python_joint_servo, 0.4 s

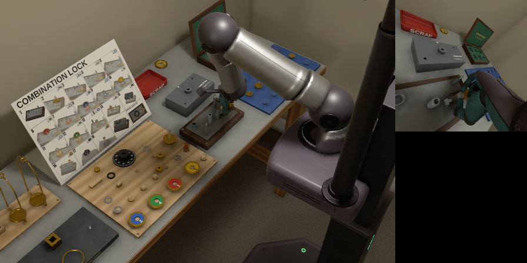R joints -22 60 -34 120 15 -18 44, 471 -137 41, 2 -4 -100, 64 -76 4, 9, tips 17 30 106, 18 64 108, 6 44 68, -10 41 60, -22 40 55. Torso joints 791. Base. Camera -231 985 1272, 41 -57 -71, -81 -59 0
arm.servo_j([-0.378, 1.052, -0.586, 2.088, 0.261, -0.308, 0.763])
arm.gripper.move(0.009)
arm.move_thumb(0.017, 0.030, 0.106)
arm.move_index(0.018, 0.064, 0.108)
arm.move_middle(0.006, 0.044, 0.068)
arm.move_ring(-0.010, 0.041, 0.060)
arm.move_little(-0.022, 0.040, 0.055)
torso.move(0.791)
base.move(0.000, 0.000, 0.000)

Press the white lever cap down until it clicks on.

arm.servo_j([-0.334, 0.985, -0.568, 2.092, 0.212, -0.263, 0.746])
arm.gripper.move(0.008)
arm.move_index(0.018, 0.063, 0.108)
arm.move_middle(0.006, 0.044, 0.073)
arm.move_ring(-0.010, 0.041, 0.063)
arm.move_little(-0.021, 0.040, 0.057)
